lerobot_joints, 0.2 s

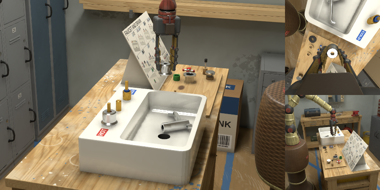R joints -28 4 30 95 0 51 -113, 494 252 1056, 0 0 -100, 62 79 0, 40. Torso joints 246. Base. Camera -469 1630 1606, 57 -73 -37, -79 -62 2
{"j1.pos": -28.5, "j2.pos": 4.2, "j3.pos": 29.6, "j4.pos": 95.0, "j5.pos": 0.0, "j6.pos": 51.1, "j7.pos": -113.3, "grip.pos": 30, "t1.pos": 246.0, "forward.pos": 0.0, "left.pos": 0.0, "turn_left.pos": 0.0}

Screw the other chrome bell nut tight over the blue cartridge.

{"j1.pos": -31.5, "j2.pos": 6.5, "j3.pos": 28.2, "j4.pos": 91.7, "j5.pos": 0.5, "j6.pos": 53.4, "j7.pos": -120.0, "grip.pos": 27, "t1.pos": 246.0, "forward.pos": -0.1, "left.pos": 0.2, "turn_left.pos": 0.0}
